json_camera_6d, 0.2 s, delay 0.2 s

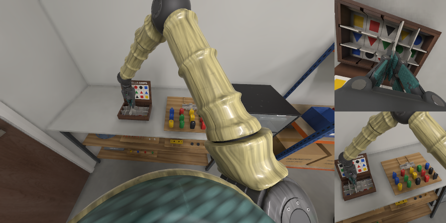R -273 -53 876, 0 70 72, -100 -5 5, 2. Base. Head -24 46. Camera 662, 0 -70 -72
{"arm": {"position": [-0.273, -0.053, 0.876], "rotation": [-0.072, 0.715, -0.695, -0.997, -0.052, 0.050], "gripper": 0.002}, "base": [0.000, 0.000, 0.000], "head": [-0.418, 0.799]}

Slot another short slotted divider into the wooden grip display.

{"arm": {"position": [-0.273, -0.041, 0.889], "rotation": [-0.073, 0.715, -0.695, -0.997, -0.053, 0.050], "gripper": 0.000}, "base": [0.000, 0.000, 0.000], "head": [-0.418, 0.799]}
